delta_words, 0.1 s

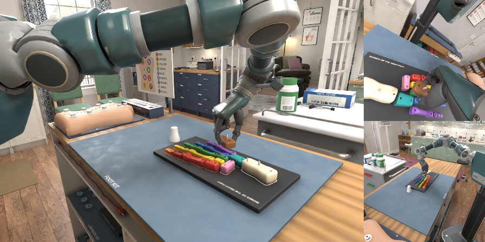R 126 257 622, -2 100 2, -94 -1 -33, 18, tips 15 24 124, 15 69 125, 7 45 63, -10 43 56, -22 42 51. Base. Camera 362, -1 30 95, 100 4 0

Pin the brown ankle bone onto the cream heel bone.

R right 32 down 1 near 37 tipnear 1 ccw 16 tipright 1 close 15t501514497i502487497m500499500r500500500l500500500
